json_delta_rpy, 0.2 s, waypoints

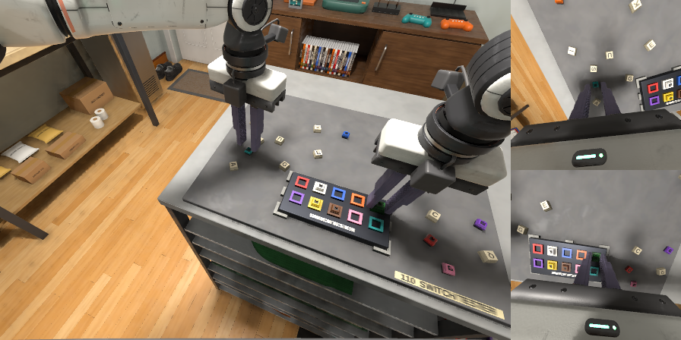R 355 -227 48, 9 0 -100, -38 -92 -3, 20. L 507 15 51, 0 0 -100, -53 -85 0, 25. Base. Head 0 52. Camera 145 0 412, 62 0 -79, 0 -100 0

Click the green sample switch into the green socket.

{"right": {"position": {"x": -0.1, "y": 0.1, "z": 0.1}, "rotation": {"roll": 0.1, "pitch": 0.0, "yaw": 0.0}, "grip": 0.23}, "left": {"position": {"x": -0.1, "y": 0.0, "z": 0.0}}}
